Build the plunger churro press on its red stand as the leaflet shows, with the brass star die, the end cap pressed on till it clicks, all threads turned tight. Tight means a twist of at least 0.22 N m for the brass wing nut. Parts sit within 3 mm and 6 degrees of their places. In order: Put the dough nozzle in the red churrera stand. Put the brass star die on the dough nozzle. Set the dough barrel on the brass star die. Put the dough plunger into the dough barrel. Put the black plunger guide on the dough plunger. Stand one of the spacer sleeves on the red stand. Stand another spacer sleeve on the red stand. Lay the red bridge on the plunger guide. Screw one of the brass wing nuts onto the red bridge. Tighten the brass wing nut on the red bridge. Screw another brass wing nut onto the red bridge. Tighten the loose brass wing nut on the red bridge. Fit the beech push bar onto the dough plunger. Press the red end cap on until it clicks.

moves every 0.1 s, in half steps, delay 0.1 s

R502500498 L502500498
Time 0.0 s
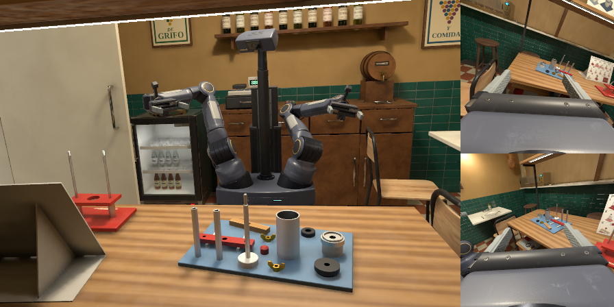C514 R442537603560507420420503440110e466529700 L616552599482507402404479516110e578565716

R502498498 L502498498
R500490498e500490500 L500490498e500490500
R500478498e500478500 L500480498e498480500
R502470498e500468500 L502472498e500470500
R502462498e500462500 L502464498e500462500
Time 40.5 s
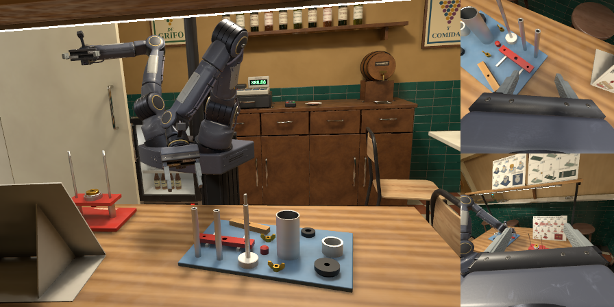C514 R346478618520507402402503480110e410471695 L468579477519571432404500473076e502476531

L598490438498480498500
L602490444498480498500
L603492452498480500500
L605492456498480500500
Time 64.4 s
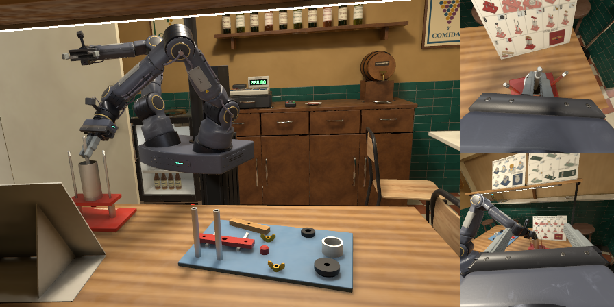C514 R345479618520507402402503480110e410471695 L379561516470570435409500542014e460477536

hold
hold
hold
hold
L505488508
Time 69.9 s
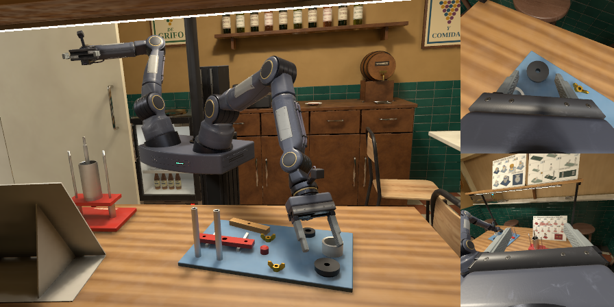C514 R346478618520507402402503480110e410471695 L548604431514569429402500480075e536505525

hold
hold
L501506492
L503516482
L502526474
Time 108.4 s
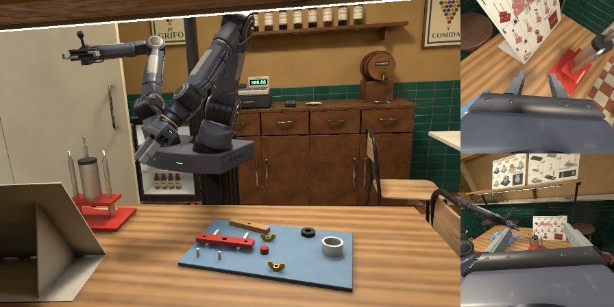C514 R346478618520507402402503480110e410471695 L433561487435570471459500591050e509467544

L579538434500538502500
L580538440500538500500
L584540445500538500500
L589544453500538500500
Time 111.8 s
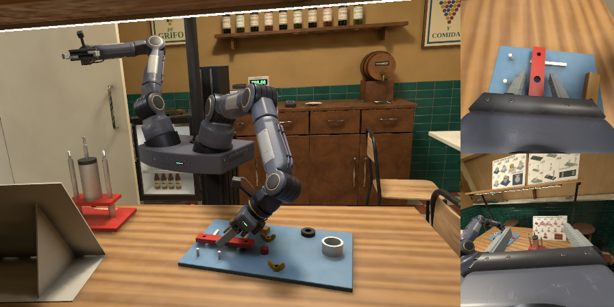C514 R346478618520507402402503480110e410471695 L488610461432569523532500595050e520523510

L500498502500500500460
L500498502500500500460
L500498502500502500460
L500498502500500500460
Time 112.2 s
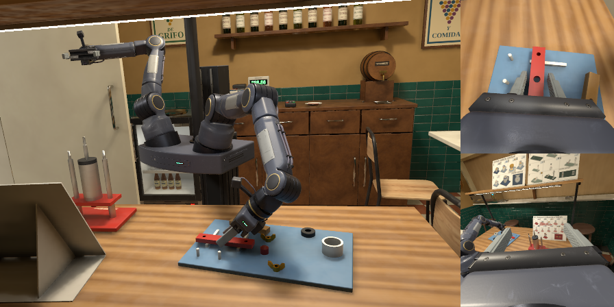C514 R346478618520507402402503480110e410471695 L488610461432569524533500594029e520523510

L500498502500500500471
hold
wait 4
L500486500
L496470502
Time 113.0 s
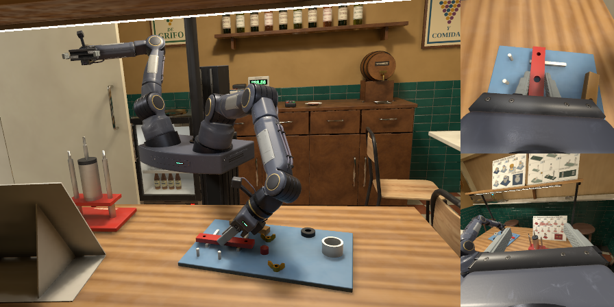C514 R346478618520507402402503480110e410471695 L488610461432569524533500594030e520522510

L483446509
L465432519500498500500
L446426528
L431428535500496500500
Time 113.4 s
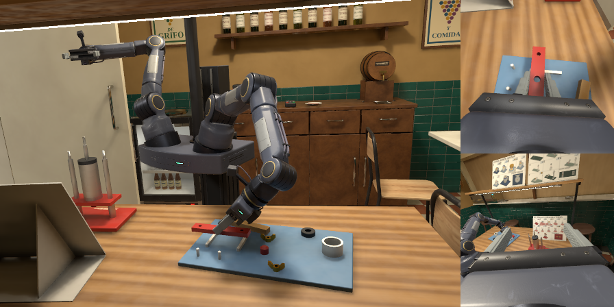C514 R346478618520507402402503480110e410471695 L482599464432570523532500595030e518508513

L423434538500496500500
L419434538500496500500
L417436539500496502500
L417436539500496502500
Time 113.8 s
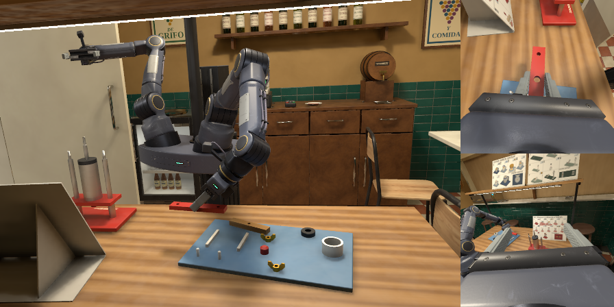C514 R346478618520507402402503480110e410471695 L466585471431570521529500596030e514493520

L417436539500496500500
L419434536500496500500
L419434536500496500500
L417434537500496502500
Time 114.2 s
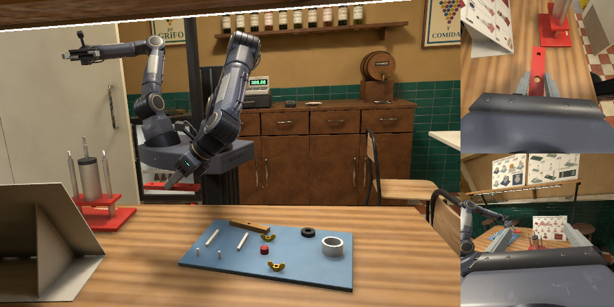C514 R346478618520507402402503480110e410471695 L448572479431570518526500597030e508481527

L418436534500496502500
L416434535500496500500
L419434536500494500500
L421438538
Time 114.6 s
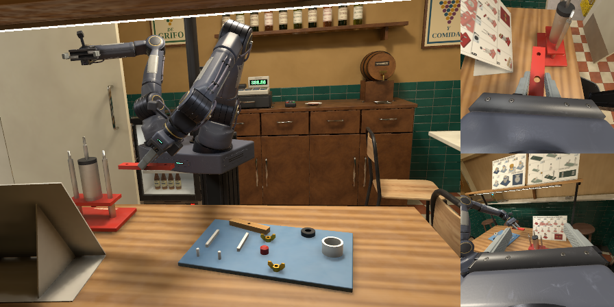C514 R346478618520507402402503480110e410471695 L430558486430570516523500597030e503473534

L419438538500496502500
L417440541500496500500
L417442543500496500500
L417446544500496502500
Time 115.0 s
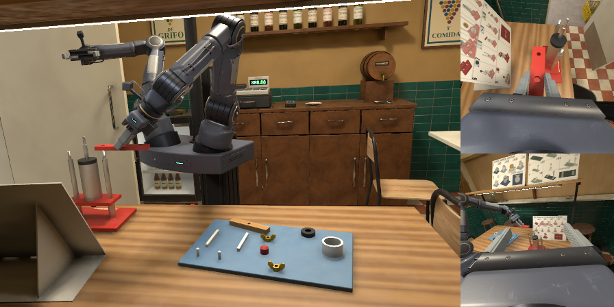C514 R346478618520507402402503480110e410471695 L412546495430570514519500598030e497468540

L417452548500494502500
L418458554
L417466563500496500500
L419476564
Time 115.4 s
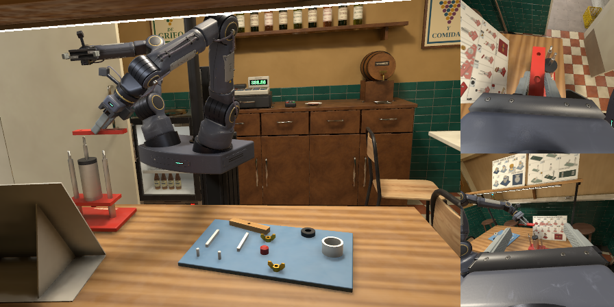C514 R346479618520507402402503480110e410471695 L393536505429569512516500599030e491465544

L430492560
L448504548
L468514531
L487518515e493508490
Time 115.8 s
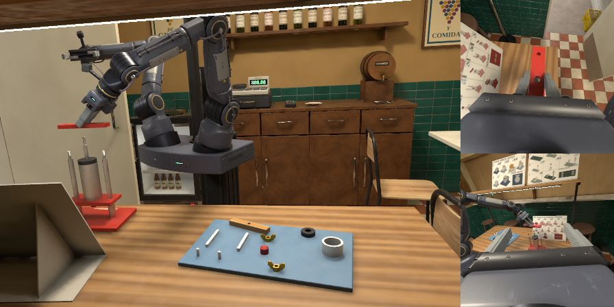C514 R345479618520507402402503480110e410471695 L379536517429570511515500599030e484465545

L498518506
L502514502
L502508502
L502506502
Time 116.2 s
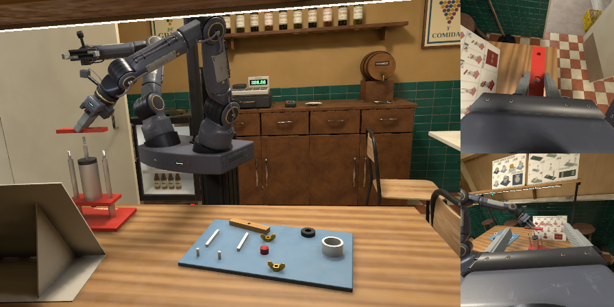C514 R346478618520507402402503480110e410471695 L378539518429570511515500599030e484466543

hold
hold
hold
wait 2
L506498500
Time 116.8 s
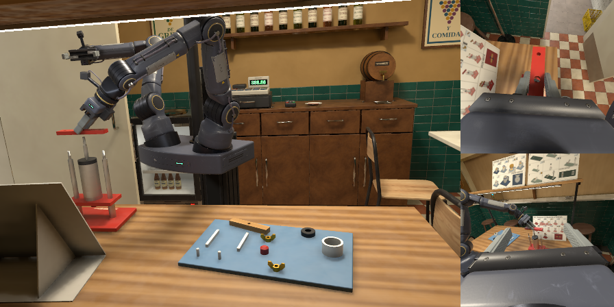C514 R345479618520507402402503480110e410471695 L378540518429570511515500599030e483466543

hold
hold
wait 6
L504504502
L504512502498500502500
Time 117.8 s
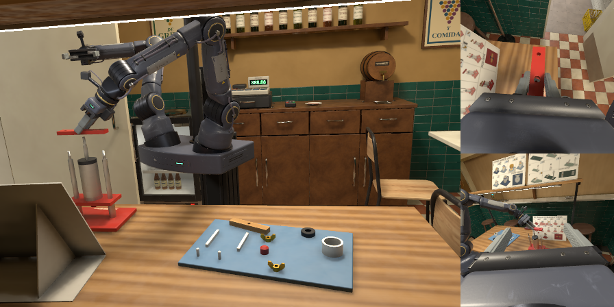C514 R345479618520507402402503480110e410471695 L378540518429570511515500599030e484466543

L502518502
L502520500
L502526500
L502532502
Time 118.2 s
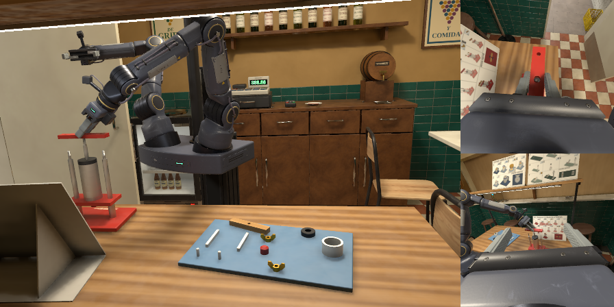C514 R346479618520507402402503480110e410471695 L378545518428569511515501599030e483468540

L504534502
L504532500
L502524502
L502518502
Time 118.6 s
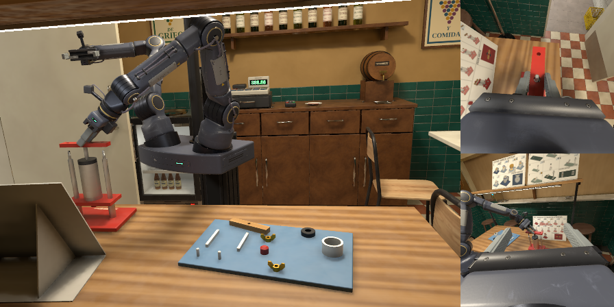C514 R346479618520507402402503480110e410471695 L379552518428569511515500599030e482470537

L502514502
L502516500
L502522500
L504526502
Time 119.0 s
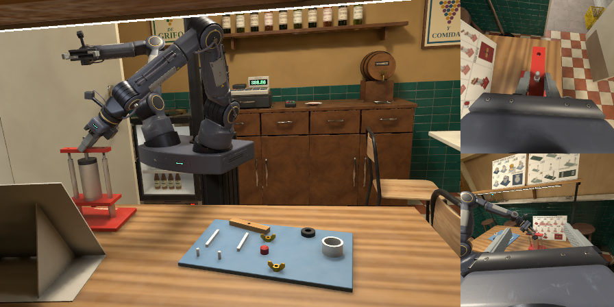C514 R345479618520507402402503480110e410471695 L378556518429569511515501599030e481472535

L504524502
L502516502
L502508502
hold
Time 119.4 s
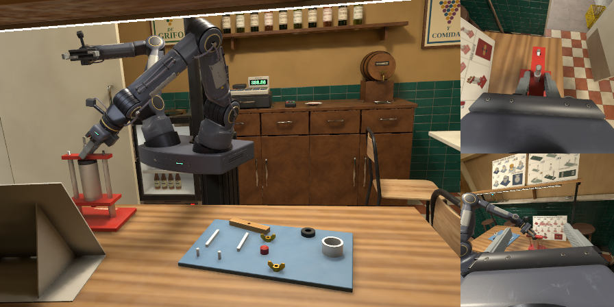C514 R345479618520507402402503480110e410471695 L378561518428569511515501599030e480474532

hold
L502500502500500500512
hold
hold
hold
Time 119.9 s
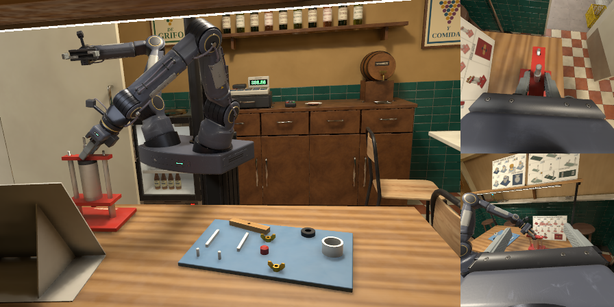C514 R346479618520507402402503480110e410471695 L379561518429569511515501599037e480474532

L502498500
hold
hold
L508490499
L516478499
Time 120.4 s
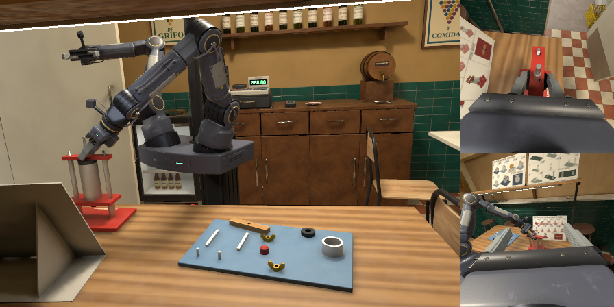C514 R345479618520507402402503480110e410471695 L379561518429569511515501599042e481474533

L528466496
L538458493496498498500
L555454484488498495500
L568454475481498491500
